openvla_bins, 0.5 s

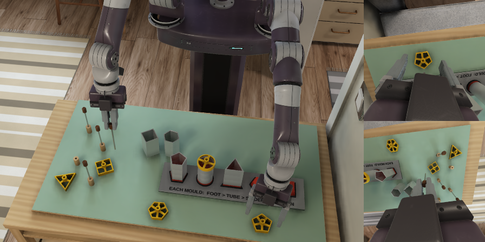R -208 9 1217, -2 80 59, -100 -5 4, 12. L 239 273 1200, -14 83 53, -91 -32 27, 84. Base. Camera 2018, 0 -65 -76

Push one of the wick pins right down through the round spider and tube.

222 127 109 130 117 117 0 129 130 129 128 128 128 227 128 128 128
